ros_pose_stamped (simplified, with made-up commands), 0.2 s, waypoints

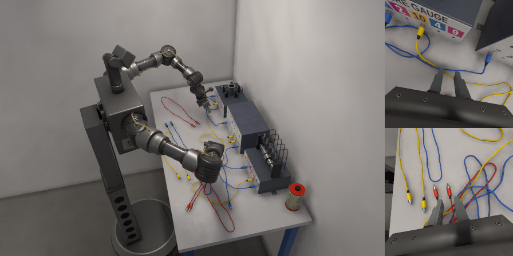R 388 -282 84, 0 46 -89, 100 -1 0, 26. L 631 154 92, 37 -3 -93, -7 -100 0, 26. Base. Camera -82 -1320 1413, 27 69 -67, 91 -41 -4
right_pose: {position: {x: 0.3883, y: -0.2823, z: 0.0841}, orientation: {x: -0.690, y: -0.685, z: -0.167, w: 0.165}}
right_gripper: {position: 0.0260}
left_pose: {position: {x: 0.6309, y: 0.1535, z: 0.0920}, orientation: {x: 0.982, y: -0.033, z: 0.188, w: 0.006}}
left_gripper: {position: 0.0258}
base: {forward: 0.0000, left: 0.0000, turn_left: 0.000}

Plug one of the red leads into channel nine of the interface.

right_pose: {position: {x: 0.3881, y: -0.2817, z: 0.0667}, orientation: {x: -0.692, y: -0.682, z: -0.168, w: 0.164}}
left_pose: {position: {x: 0.6212, y: 0.1579, z: 0.0893}, orientation: {x: 0.977, y: -0.094, z: 0.192, w: 0.018}}
base: {forward: -0.0001, left: 0.0000, turn_left: 0.000}
